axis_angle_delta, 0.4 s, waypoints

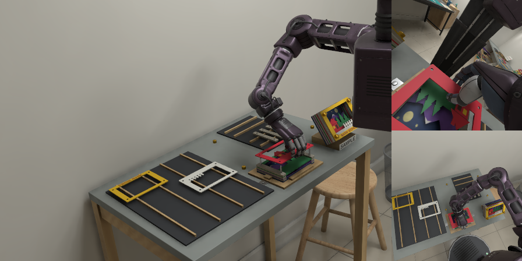R 324 -60 76, -9 -5 -99, -97 24 7, 27, tips 14 19 104, 18 58 105, 3 58 105, -10 57 102, -24 55 92. Base. Camera -202 1264 834, 51 -75 -42, -85 -51 -11

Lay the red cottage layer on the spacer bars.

position: -0.2 0.0 -0.8; rotation: -0.66 -0.29 -0.69 1.4; gripper: 1.2; thumb: -0.1 1.3 -0.3; index: 0.0 -0.7 -0.2; middle: 0.0 -0.3 -0.1; ring: 0.0 -0.2 0.0; little: 0.0 0.0 0.0
base: 0.0 0.0 0.0
